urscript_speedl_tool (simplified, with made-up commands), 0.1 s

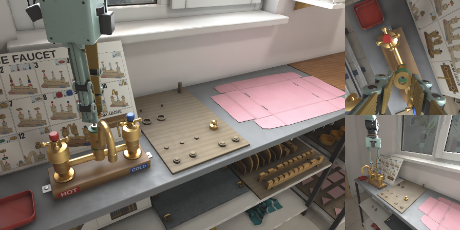R -165 317 486, 0 100 0, 2 0 100, 34. Camera 1303, 3 56 83, 100 -5 0

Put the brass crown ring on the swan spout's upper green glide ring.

speedl(in_tool([-0.001, 0.001, 0.060, 0.00, 0.00, 0.00]), a=5)
rq_move(214)
